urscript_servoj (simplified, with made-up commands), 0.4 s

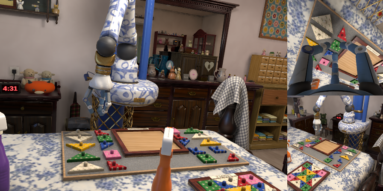R joints 24 32 -5 116 -3 33 -117, 417 -205 123, -4 -6 -100, -3 100 -6, 29, tips 0 -23 146, 19 11 147, -19 11 147. Torso joints 470. Base. Camera 1343 -388 388, -91 36 -20, 35 93 10
servoj([0.4110, 0.5501, -0.0832, 2.0200, -0.0466, 0.5785, -2.0445])
rq_move(203)
set_thumb([0.000, -0.023, 0.146])
set_index([0.019, 0.011, 0.147])
set_middle([-0.019, 0.011, 0.147])
set_torso([0.470])
set_base([0.000, 0.000, 0.0000])

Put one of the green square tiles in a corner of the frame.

servoj([0.4369, 0.6779, 0.0101, 1.9892, -0.0317, 0.4685, -1.9927])
